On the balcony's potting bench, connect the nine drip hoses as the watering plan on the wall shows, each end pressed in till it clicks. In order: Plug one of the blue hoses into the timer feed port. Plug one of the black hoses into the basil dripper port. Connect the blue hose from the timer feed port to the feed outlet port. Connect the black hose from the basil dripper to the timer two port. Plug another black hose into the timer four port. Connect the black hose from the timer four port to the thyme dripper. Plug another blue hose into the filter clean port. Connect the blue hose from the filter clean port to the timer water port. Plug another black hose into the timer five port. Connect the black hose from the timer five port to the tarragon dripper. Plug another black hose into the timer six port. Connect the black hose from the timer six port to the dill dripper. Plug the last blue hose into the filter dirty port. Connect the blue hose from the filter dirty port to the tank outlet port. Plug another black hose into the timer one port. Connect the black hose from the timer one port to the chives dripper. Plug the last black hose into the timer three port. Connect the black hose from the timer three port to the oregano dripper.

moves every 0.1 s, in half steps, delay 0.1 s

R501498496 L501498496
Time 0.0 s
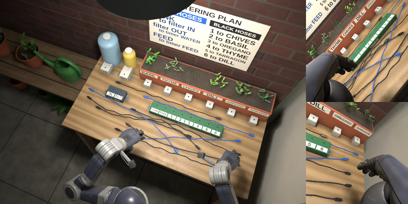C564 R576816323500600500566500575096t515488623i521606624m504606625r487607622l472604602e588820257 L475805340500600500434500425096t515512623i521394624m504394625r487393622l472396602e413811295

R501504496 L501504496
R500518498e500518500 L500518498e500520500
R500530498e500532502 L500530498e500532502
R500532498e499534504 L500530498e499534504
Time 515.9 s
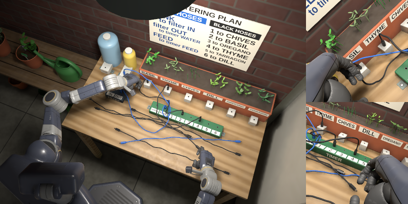C564 R551838334469592525538488592012t517528606i518565607m506543573r490540565l479539558e530815227 L470830426506600494439499421031t515476624i524430625m506430626r490460566l479461559e376801394

R560494463490498511500e518474515 L448514508502526500500
R547496471493500509500 L454510507500524500500
R534496479493500505500 L465508505500520502500
R516498488 L479506503
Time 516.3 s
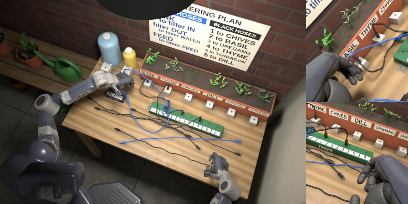C564 R564837326462591518538498593012t517528606i518566608m506543574r490540566l479539560e533809229 L459833428505600495424500435031t515476624i524430625m506430626r490460566l479461559e365806391

L492500501500502500500
R498500498
hold
L500502498502502500500
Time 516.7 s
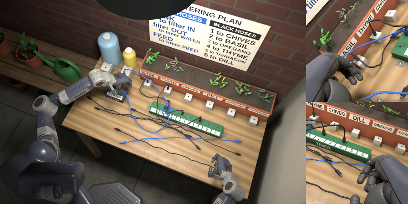C564 R566837325461591516537500593012t517528606i518566608m506543574r490540566l479539560e534808230 L457834429504600494421500438031t515476624i524430625m506430626r490460566l479461559e363807390

L503516490506508503500
L507532483511514508500e502506498
L510542477515518510500e502506498
L510548477517518511500
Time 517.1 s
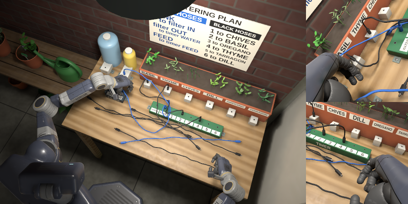C564 R566837325461591516537500593012t517528606i518566608m506543574r490540566l479539560e534808230 L458839427500600500417500445031t515476624i524430625m506430626r490460566l479461559e364807390

L507552481515514508500
L506554487510510503500
L501550494504506503500
R498498500 L498542498
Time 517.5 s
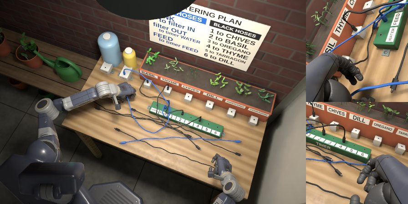C564 R566837325461591516537500593012t517528606i518566608m506543574r490540566l479539560e534808230 L460851423495599509412500453031t515476624i524430625m506430626r490460566l479461559e364812389

L498524498
hold
hold
hold
Lt500496500i500505500m500506500
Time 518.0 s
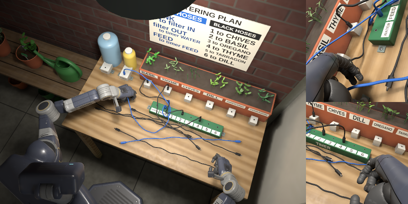C564 R566837325461591516537500593012t517528606i518566608m506543574r490540566l479539560e534808230 L460855423495599509411499453031t515476624i524430625m506430626r490460566l479461559e364815387

hold
Lt500496500i500505500m500506500
Lt500497501i500505500m500506500
Lt500497500i500505500m500506500
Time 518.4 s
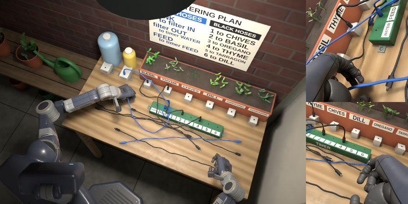C564 R566837325461591516537500593012t517528606i518566608m506543574r490540566l479539560e534808230 L460855423495599509411500453020t515472624i524436626m506437626r490460566l479461559e364815387

Lt500496500i500505500m500506500
Lt500495500i500506500m500506500
Li500506500m500506500
Lt500495500i500506500m500506500
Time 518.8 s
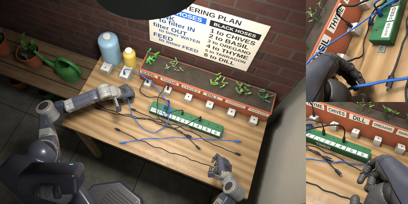C564 R566837325461591516537500593012t517528606i518566608m506543574r490540566l479539560e534808230 L460855423495599509411500453010t515468625i524442626m506444626r490460566l479461559e364815387

Lt500495500i500506500
Lt500495500i500505500
Lt500495500
Lt500494499
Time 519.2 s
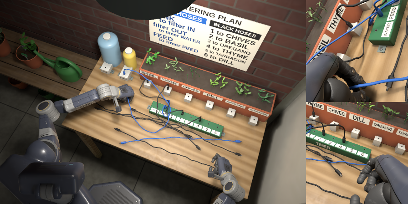C564 R566837325461591516537500593012t517528606i518566608m506543574r490540566l479539560e534808230 L460855423495599509411500453000t515462625i524449626m506449626r490460566l479461559e364815387

Lt500497499i499502499m500502499
Lt500495498i499503498m500503498r500499498l500500498
Lt500496499i499502499r500500497
Ll500500497
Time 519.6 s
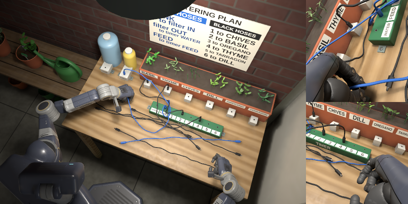C564 R566837325461591516537500593012t517528606i518566608m506543574r490540566l479539560e534808230 L460855423495599509411500453000t515459624i524450625m507450625r490460565l479461558e364815387

Lr500499498l500499498
L502500488r499499498e502496502
L511504465500498498500l500499499e504502501
L518506448498496498500
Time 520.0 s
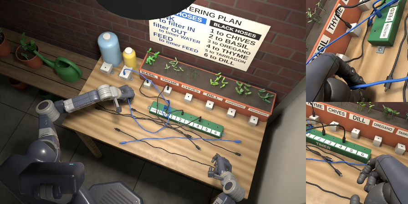C564 R566837325461591516537500593012t517528606i518566608m506543574r490540566l479539560e534808230 L461855422495599509412500453000t515459624i524450625m507450625r490459562l478460556e364815387

L519506440498496500500i499504499m499504499
L519506440498494500500t501495498i499505499r500499499l501500499
L521508441498494498500r500499498
L522508439498496498500l501500499
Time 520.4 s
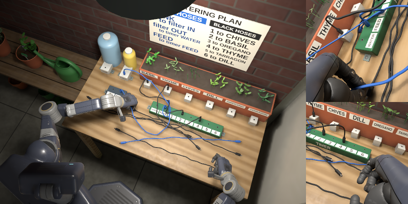C564 R566837325461591516537500593012t517528606i518566608m506543574r490540566l479539560e534808230 L466857409496600508414500450000t514459624i523451625m506451625r490459561l478460555e367817387

L519506440498496500500l500500499e522508501
L517504442496494499500
L516504446496492497500
L516506446498490498500
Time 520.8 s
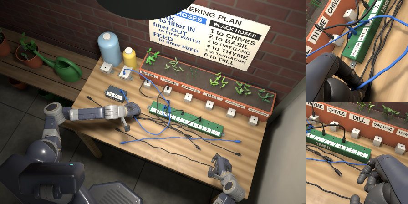C564 R566837325461591516537500593012t517528606i518566608m506543574r490540566l479539560e534808230 L470859396496600506416500446000t514459624i524452625m506451625r490459559l478459554e372820387

L514504446498490498500
L514504448498490498500
L514504448498490500500e535510497
L514504448498490500500e537508498
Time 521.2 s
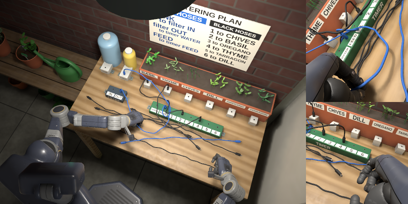C564 R566837325461591516537500593012t517528606i518566608m506543574r490540566l479539560e534808230 L474860384498600504420501440000t515459624i524452625m506451625r490459559l478460554e378824385

L514504448496490497500e537510494
L512504447496488497500e540512492
L512504447498488498500i499503499
L514504448498490498500
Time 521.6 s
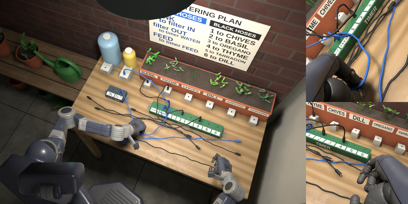C564 R566837325461591516537500593012t517528606i518566608m506543574r490540566l479539560e534808230 L478861373499600502426500433000t515459624i524452625m506451625r490459559l478460554e386827384

L514502450496492497500
L510502461498494500500
L504500476
hold
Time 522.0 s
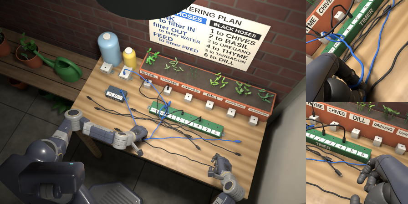C564 R566837325461591516537500593012t517528606i518566608m506543574r490540566l479539560e534808230 L480862366499600500431500428000t515459624i523451625m506451625r490459559l478460554e394829382

hold
hold
hold
L502500490
L495500505
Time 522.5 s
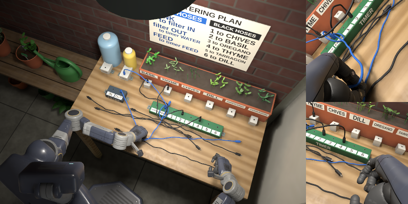C564 R566837325461591516537500593012t517528606i518566608m506543574r490540566l479539560e534808230 L480862366499600500431500428000t515459624i523451625m506451625r490459559l478460554e394829381

L489500517
L492498513
L495498505
hold
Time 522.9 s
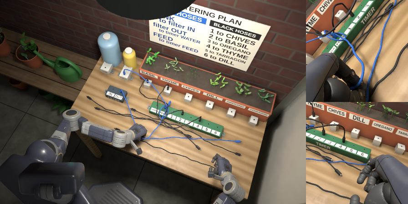C564 R566837324461591516537500593012t517528606i518566608m506543574r490540566l479539560e534808230 L479862368499600500430500428000t515459624i523452625m506451625r490459559l478460554e391829382

L498500502
L494500499
L479498495500502498500e481498503
L463498492500504498500
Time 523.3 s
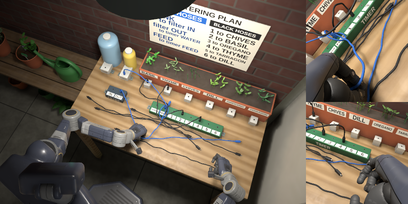C564 R566837325461591516537500593012t517528606i518566608m506543574r490540566l479539560e534808230 L479862368499600500430500429000t515459624i523452625m506451625r490459559l478460554e391830382

L455500491500504500500
L453500489500504502500
L451498487500506500500
L450498484500508500500
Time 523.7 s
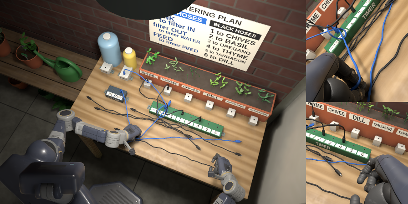C564 R566837325461591516537500593012t517528606i518566608m506543574r490540566l479539560e534808230 L471862367500600500429500430000t515459624i524448626m506451625r490459559l478460554e382830382

L448500482500508500500
L446500480500508500500e450496494
L444498479500508502500
L442498479498508502500i496518495
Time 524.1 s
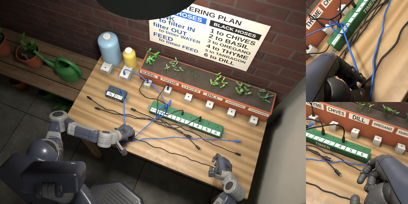C564 R567837325461591516537500593012t517528606i518566608m506543574r490540566l479539560e534808230 L461862367500600501426501432000t516458624i527436629m506451625r490459559l478460554e370830380

L442498479498510500500t500496499m500504498
L451498488
L467502489500504500500
hold
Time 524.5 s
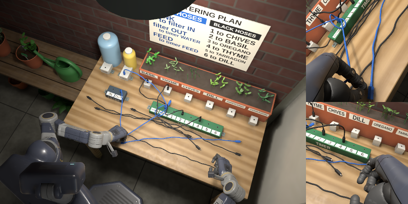C564 R566837325461591516537500593012t517528606i518566608m506543574r490540566l479539560e534808230 L452861365500600500424500435000t515457624i524451625m508434630r490459559l478460554e360829377

L487500490
hold
hold
hold
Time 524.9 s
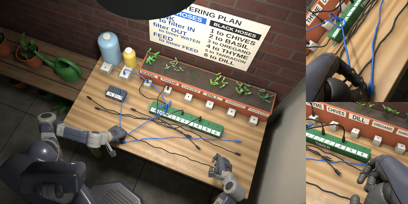C564 R566837325461591516537500593012t517528606i518566608m506543574r490540566l479539560e534808230 L451862365500600500423500436000t515457624i524451625m508437630r490459559l478460554e359829377

hold
hold
L513500508
L531500521
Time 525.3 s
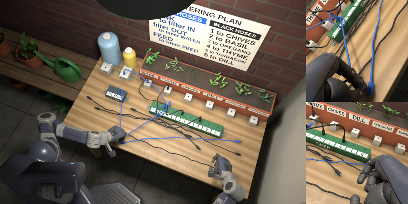C564 R566837325461591516537500593012t517528606i518566608m506543574r490540566l479539560e534808230 L451862365500600500423500436000t515457624i524451625m507438630r490459559l478460554e359829377

L524498518e524494514
L509498509
hold
hold
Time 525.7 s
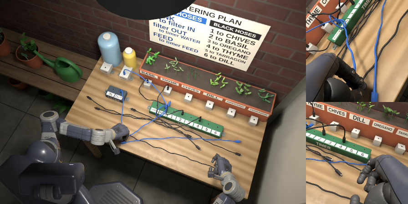C564 R566837325461591516537500593012t517528606i518566608m506543574r490540566l479539560e534808230 L456862368500600500423499436000t515458624i524451625m506450626r490459559l478460554e364828379

hold
hold
hold
hold
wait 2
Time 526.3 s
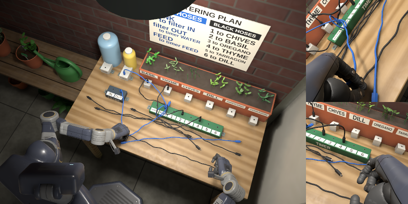C564 R566837325461591516537500593012t517528606i518566608m506543574r490540566l479539560e534808230 L456862368500600500423500436000t515458624i524451625m506450626r490459559l478460554e364829379

hold
hold
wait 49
L503470505500500502500
L510440512497500504500
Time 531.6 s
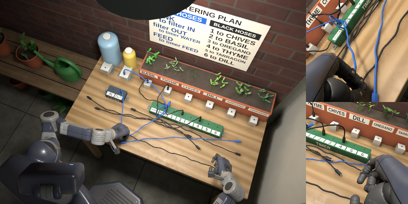C564 R566837325461591516537500593012t517528606i518566608m506543574r490540566l479539560e534808230 L456861368499600500423499436000t515458624i524451625m506450626r490459559l478460554e365828380

L516424513497500504500
L518418515497500506500e551454538
L518416517495500505500e551444538
L517416519495500505500e547444534
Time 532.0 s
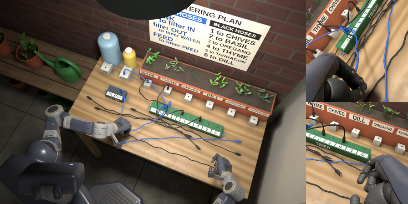C564 R566837325461591516537500593012t517528606i518566608m506543574r490540566l479539560e534808230 L459846371496600498423496436000t515458624i524451625m506450626r490459559l478460554e374821386

L519418523495500505500e546446527
L522420528495500505500e543442523
L525426534495500505500
L526430540495500507500e532432517
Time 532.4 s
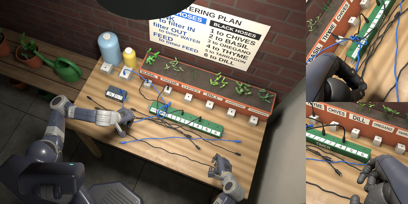C564 R566837325461591516537500593012t517528606i518566608m506543574r490540566l479539560e534808230 L465826377492599493424489436000t515458624i524451625m506450626r490459559l478460554e386806394

L527432547495500507500e524422516
L529434551495500507500e525432510
L528438553493500507500e532448503
L528444555493500507500e541450498
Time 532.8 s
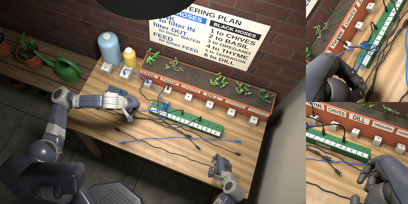C564 R566837325461591516537500593012t517528606i518566608m506543574r490540566l479539560e534808230 L471813387486598489424482437000t515458624i524451625m506450626r490459559l478460554e390793396

L527452551495500507500
L522462540495500505500
L511476520
L502490502502500500500
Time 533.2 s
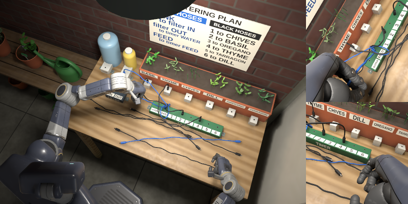C564 R566837325461591516537500593012t517528606i518566608m506543574r490540566l479539560e534808230 L476803398480597483426474438000t515458624i524451625m506449626r490459559l478460554e398784395

hold
hold
L498498498
hold
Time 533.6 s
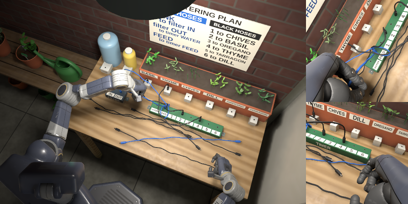C564 R566837325461591516537500593012t517528606i518566608m506543574r490540566l479539560e534808230 L477802399480596483426474438000t515458624i524451625m506449626r490459559l478460554e399783395

hold
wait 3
L492490501
L485484506
L481482507e488484502
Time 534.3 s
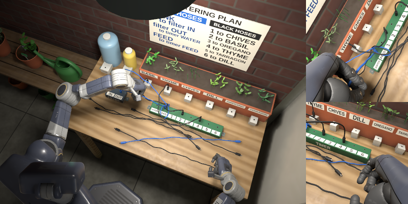C564 R566837325461591516537500593012t517528606i518566608m506543574r490540566l479539560e534808230 L476801400480596483426474438000t515458624i524451625m506449626r490459559l478460554e398783395

L481480507e484480502
L481480507e484480502
L483482505e482482501
L490488500e488484500
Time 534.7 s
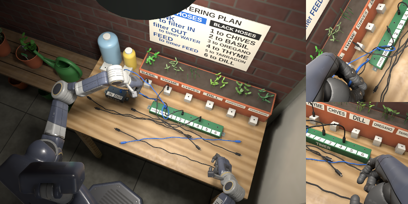C564 R566837325461591516537500593012t517528606i518566608m506543574r490540566l479539560e534808230 L472797402480596483426474438000t515458624i524451625m506449626r490459559l478460554e395780396

hold
L499498496
hold
hold
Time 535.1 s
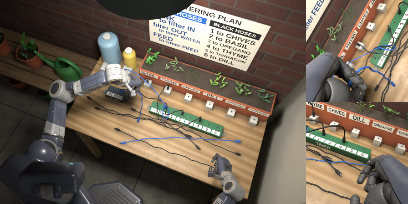C564 R566837325461591516537500593012t517528606i518566608m506543574r490540566l479539560e534808230 L471796402480596483426474438000t515458624i524451625m507449626r490459559l478460554e393778396

hold
hold
hold
hold
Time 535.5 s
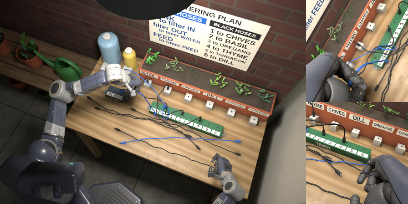C564 R566837325461591516537500593012t517528606i518566608m506543574r490540566l479539560e534808230 L471796402480596483426474438000t515458624i524451625m507449626r490459559l478460554e393778396

hold
hold
hold
hold
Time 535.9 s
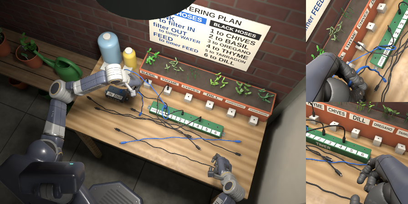C564 R566837325461591516537500593012t517528606i518566608m506543574r490540566l479539560e534808230 L471796402480596483426474438000t515458624i524451625m507449626r490459559l478460554e393778396

hold
hold
hold
hold
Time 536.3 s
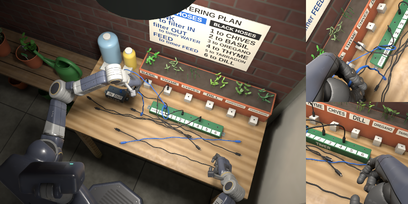C564 R566837325461591516537500593012t517528606i518566608m506543574r490540566l479539560e534808230 L471796402480596483426474438000t515458624i524451625m507449626r490459559l478460554e393778396

hold
hold
hold
hold
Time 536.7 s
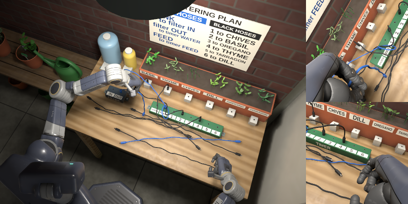C564 R566837325461591516537500593012t517528606i518566608m506543574r490540566l479539560e534808230 L471796402480596483426474438000t515458624i524451625m507449626r490459559l478460554e393778396

hold
hold
hold
hold
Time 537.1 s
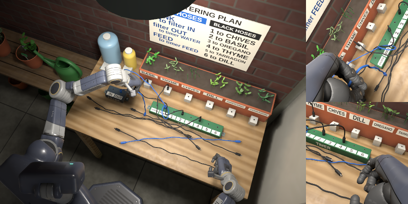C564 R566837325461591516537500593012t517528606i518566608m506543574r490540566l479539560e534808230 L471796402480596483426474438000t515458624i524451625m507449626r490459559l478460554e393778396

hold
hold
hold
hold
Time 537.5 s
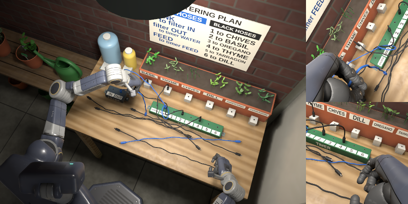C564 R566837325461591516537500593012t517528606i518566608m506543574r490540566l479539560e534808230 L471796402480596483426474438000t515458624i524451625m507449626r490459559l478460554e393778396

hold
hold
hold
hold
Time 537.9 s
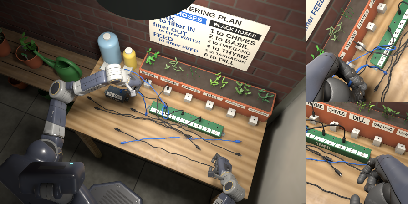C564 R566837325461591516537500593012t517528606i518566608m506543574r490540566l479539560e534808230 L471796402480596483426474438000t515458624i524451625m507449626r490459559l478460554e393778396

hold
hold
hold
hold
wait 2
